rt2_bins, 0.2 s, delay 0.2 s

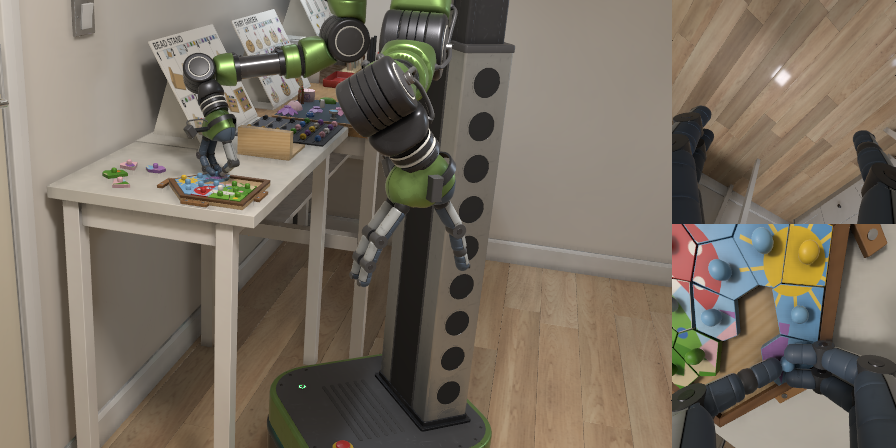R 361 -192 16, 0 3 -100, 38 -92 -3, 2, tips 0 -10 129, 12 9 131, -12 8 130. L 341 703 170, 0 0 -100, -100 0 0, 126, tips 0 75 145, 12 -74 147, -12 -74 147. Base. Camera 831 1563 589, -38 -86 -35, -92 38 6

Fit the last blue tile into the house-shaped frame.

0 128 128 128 128 128 128 250 128 126 128 128 130 129 128 130 128 128 128 128 128 128 128 0 128 128 128 128 128 128 128 128 128 128 128 128
